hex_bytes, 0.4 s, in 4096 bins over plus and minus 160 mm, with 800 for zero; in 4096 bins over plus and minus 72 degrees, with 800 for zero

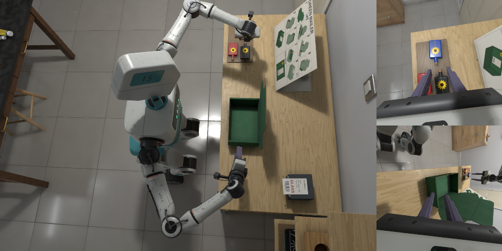R 77 1449 336, 11 65 75, 27 -75 61, 33. L 158 1519 1023, 3 91 41, 100 0 -6, 49. Base. Camera 1606, -11 94 31, 99 11 0

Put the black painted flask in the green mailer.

65E82E769725897BBFBE38008008008008008009E8800800800
